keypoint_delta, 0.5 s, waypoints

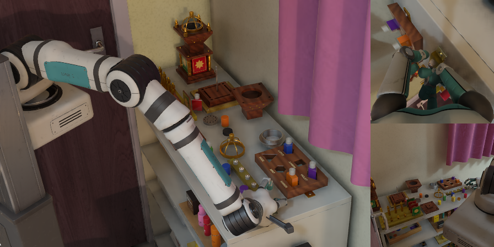R 139 1092 1224, 34 53 78, -94 26 23, 28, tips 0 -24 147, -21 7 88, -10 -14 112, -14 20 147, -39 -13 146. Base. Camera 1115, -4 55 83, 100 8 0

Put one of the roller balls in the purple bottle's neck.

R500500500490503502510497498t500510500i501499506m499497493r505493500l500500500
